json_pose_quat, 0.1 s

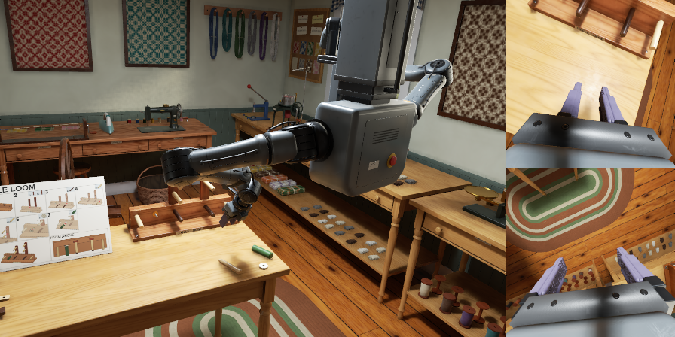R 383 -508 430, 14 6 -99, 91 -41 10, 94. L 372 239 143, 58 2 -82, 3 -100 0, 34. Base. Camera -722 1050 836, 72 -61 -33, -63 -78 6
{"right": {"position": [0.383, -0.508, 0.430], "rotation": [0.015, 0.837, 0.542, 0.074], "gripper": 0.094}, "left": {"position": [0.372, 0.239, 0.143], "rotation": [0.006, -0.953, -0.015, -0.303], "gripper": 0.034}, "base": [0.000, 0.000, 0.000]}

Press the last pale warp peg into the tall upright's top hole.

{"left": {"position": [0.345, 0.248, 0.129], "rotation": [0.010, -0.953, -0.027, -0.301]}}
